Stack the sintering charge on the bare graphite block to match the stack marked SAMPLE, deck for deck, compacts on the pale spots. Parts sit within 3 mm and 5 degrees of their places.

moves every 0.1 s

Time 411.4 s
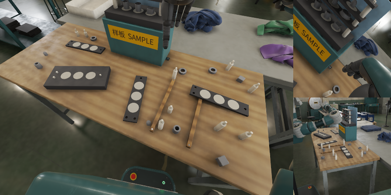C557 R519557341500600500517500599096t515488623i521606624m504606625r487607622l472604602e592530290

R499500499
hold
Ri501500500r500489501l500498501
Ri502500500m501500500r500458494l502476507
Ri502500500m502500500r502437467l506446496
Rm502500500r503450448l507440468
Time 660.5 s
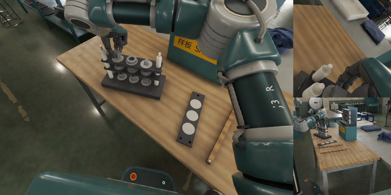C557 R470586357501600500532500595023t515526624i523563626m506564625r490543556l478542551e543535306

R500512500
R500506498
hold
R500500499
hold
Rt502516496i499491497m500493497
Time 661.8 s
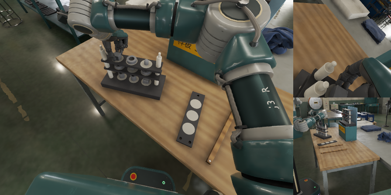C557 R470589357501600500532500595031t515522624i524567626m507569625r490542556l478541551e543538307

R502479497t500486500i500516500m500515500r500498506l500499504
R509471488500496500500t500484500i500517500m500516500
R518469478500492500500t500487500i500514500m500514500r500500503l501499506
R526480470500487500500t500493500r500500502
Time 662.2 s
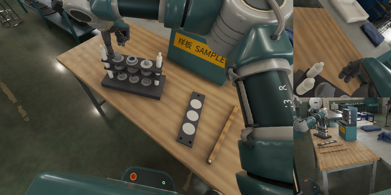C557 R474578353501600500527499596069t515504624i524588626m507588626r490540562l478540556e549532306

R530496466500483500500r500500502l501499504e551496492
R530508465499481500500r500500502l500500502
R529512466499481500500r500500502
R528515467499480500500r500500502
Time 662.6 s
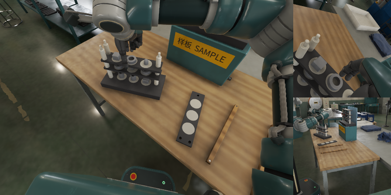C557 R486579339500600501501499600075t515502624i524592626m507592625r490540564l478539559e570533302

R529517468499480499500
R530517469499481499500
R531517471499481500500
R532517473499480500500e550516471
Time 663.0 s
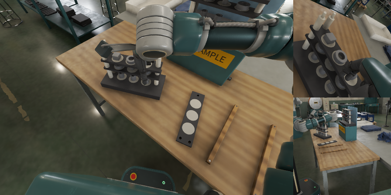C557 R499586327501600501473499596075t515502624i524592626m507592625r490540566l478539559e590540294

R533518475499480500500
R534517477499481500500
R536518479499481500500
R537517481499481499500
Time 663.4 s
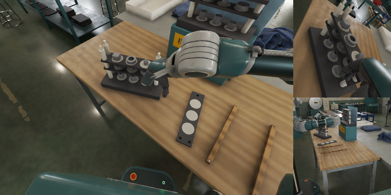C557 R514593318500600501447499585075t515502624i524592626m507592625r490540566l478539559e609548279

R538517483499480499500
R538516485499480500500
R539516487499480500500
R539517488499480500500
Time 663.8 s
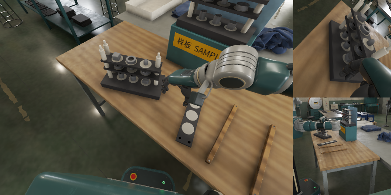C557 R529599313501600501428500570075t515502624i524592626m507592625r490540566l478539560e622554258

R539518488499481500500
R540521488500482500500
R540523488500485500500
R531522491500490500500
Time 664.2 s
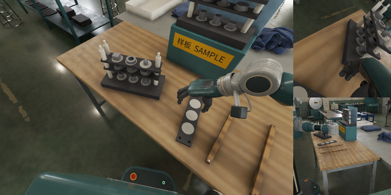C557 R548609308500600501412500547075t515502624i524592626m507592625r490540566l478539559e628558240

R519519494
R507512497
hold
hold
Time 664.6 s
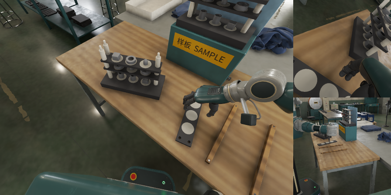C557 R553615307500600501410500544075t515502624i524592626m507592625r490540566l478539559e628560235

R499499499
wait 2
R499499500500499500500
R498499500
hold
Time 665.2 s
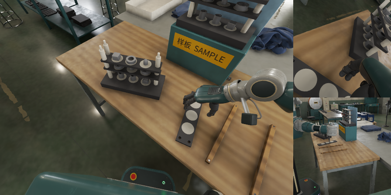C557 R553614307500600501410500543075t515502624i524592626m507592625r490540566l478539559e628560236

hold
hold
R496507499
R494516500
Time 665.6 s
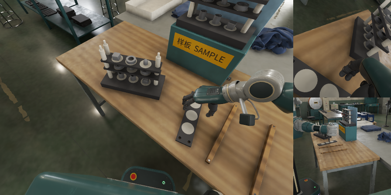C557 R552616307500600501410500543075t515502624i524592626m507592625r490540566l478539559e628560236

R494522500e499503506
R496523500e499502505
R497519500
R498514499
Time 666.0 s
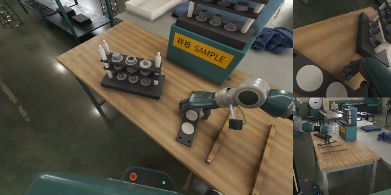C557 R551625307500600501410500543075t515502624i524592626m507592625r490540566l478539560e628561239

R499507499
R499502499500500500500
hold
hold
Rt500505500i500497499m500495500
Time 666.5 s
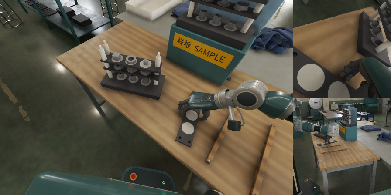C557 R551626307500600501410499543075t515502624i524591626m507592625r490540566l478539560e628562239

hold
Rt500505500i500496500
Rt500505500i500494500m500495500
Rt500505500i500494500m500495500
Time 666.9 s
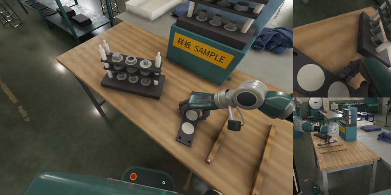C557 R551626307500600501410499543062t515509624i524585625m507587625r490540566l478539560e628562239

Rt500505500i500495500m500495500
Rt500505500i500495500m500495500
Rt500499500i500499500m500495500
Rm500495500
Rt501511500i500495500r500500499l501500499
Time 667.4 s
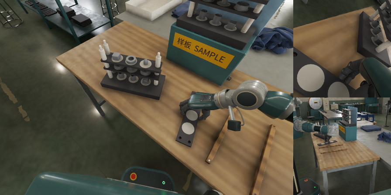C557 R551626307500600501410499543059t515509624i524582625m507582625r490540566l478539560e628562239

Rt502525497i499489499m500491499r500500497l501500497
Rt502535493i499484498m499486497
R499496499t502532493r500500497l501500497
R499487499t502533492i499482497m499484496r500500497
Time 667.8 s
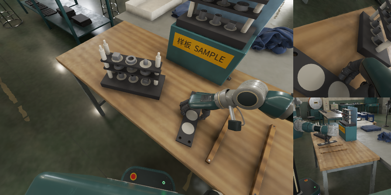C557 R551626307500600501410500543054t515513624i524582625m506582625r490540563l479539556e628562239

R497473501500502500500l500500498
R494460502500505500500r500500497l500500498
R490453503500510499500
R485452504500515499500r500501497l500501498
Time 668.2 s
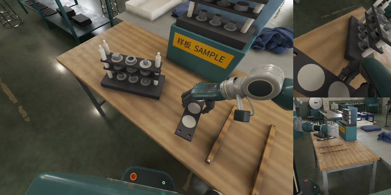C557 R549609308501600501415500552054t514513624i524581625m506582625r490540559l479539554e628558238

R479456506500518499500
R474461508500519499500
R470466509500519499500t503532493r500501499l500501498e492482532
R466471510501519500500e487479538
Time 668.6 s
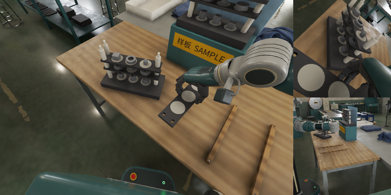C557 R538594311501600500431501573054t514513624i524581625m506582625r490541557l478541552e626553249

R463475511501519500500
R462478512500520500500r499501499
R461479514500520500500
R462479516500519500500
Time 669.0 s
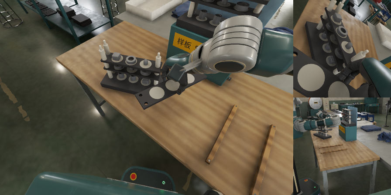C557 R522585316501600500454501589054t515513624i524581625m506582625r490542556l478541551e616544269

R463479518500519499500
R465479521500519499500e458473539
R466479524501519500500e457474533
R468479526501519500500e457477528
